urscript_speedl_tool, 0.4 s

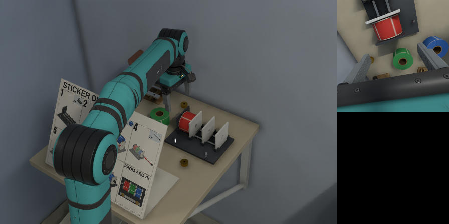R -18 990 1202, 4 100 -4, -65 -1 -76, 96. Base. Camera 1946, -3 65 75, 100 5 0

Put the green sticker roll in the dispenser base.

speedl(in_tool([-0.178, 0.026, 0.078, -0.08, 0.71, 0.34]), a=5)
rq_move(32)
set_base([0.000, 0.000, 0.000])
